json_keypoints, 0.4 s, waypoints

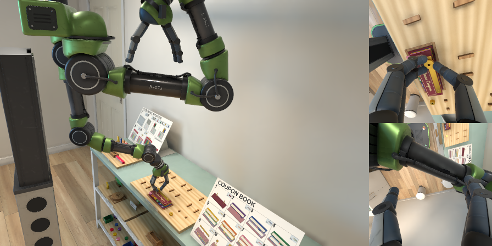R 233 -344 1628, 0 0 -100, 100 0 0, 126, tips 0 -75 146, 12 74 147, -12 74 147. L 454 53 864, -5 2 -100, 98 -21 -5, 9, tips 0 13 145, 12 -14 146, -12 -12 146. Base. Camera -65 -999 1707, 50 79 -35, 86 -51 6
{"right": {"points": [233.2, -343.6, 1747.8, 159.6, -343.6, 1628.1, 305.7, -343.6, 1627.5], "thumb": [0.0, -74.8, 145.6], "index": [11.5, 73.6, 146.7], "middle": [-11.5, 73.6, 146.7]}, "left": {"points": [460.1, 51.6, 983.6, 468.4, 50.4, 863.0, 439.7, 56.4, 864.5], "thumb": [0.0, 13.0, 145.2], "index": [11.5, -14.4, 146.4], "middle": [-11.5, -12.4, 145.5]}, "base": [0.0, 0.0, 0.000]}

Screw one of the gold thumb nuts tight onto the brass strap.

{"right": {"points": [234.2, -342.9, 1747.7, 160.8, -343.0, 1628.0, 306.9, -343.0, 1627.5]}, "left": {"points": [461.3, 54.7, 985.6, 471.1, 54.8, 864.9, 439.1, 55.4, 866.6], "thumb": [0.0, 15.0, 145.3], "index": [11.5, -16.7, 146.3], "middle": [-11.5, -14.6, 145.6]}, "base": [0.0, 0.5, 0.000]}
